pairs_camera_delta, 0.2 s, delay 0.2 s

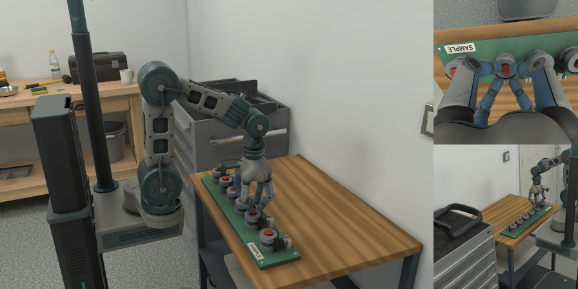R 111 179 1152, 3 92 39, 52 -35 78, 27, tips 0 -24 157, 23 0 157, 0 22 158, -22 0 158. Base. Camera 714, -3 -92 -39

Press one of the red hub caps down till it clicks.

grip=-14 thumb thumb_x=+0 thumb_y=+8 thumb_z=+0 index index_x=-8 index_y=+0 index_z=+0 middle middle_x=+0 middle_y=-8 middle_z=+0 ring ring_x=+8 ring_y=+0 ring_z=+0 | base forward=+0 left=+0 turn_left=+0.0
